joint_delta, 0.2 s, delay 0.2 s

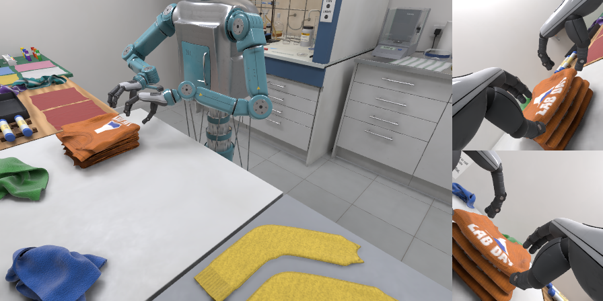R joints 49 39 -85 122 -32 -67 86, 483 -69 935, 63 16 -76, 73 21 65, 50, tips 15 14 125, 21 79 125, 4 79 125. L joints 14 29 -39 123 -2 -38 27, 472 59 933, 55 -28 -79, -65 44 -61, 50, tips 15 -15 125, 21 -80 125, 4 -79 126. Torso joints 331. Base. Camera 846 968 1364, -57 -62 -54, -73 68 0

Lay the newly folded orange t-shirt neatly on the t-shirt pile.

R497501499507498495497500t500499500i500500500m500500500 L495501501507497498500501t500500500i500499500m500500500 B500500500
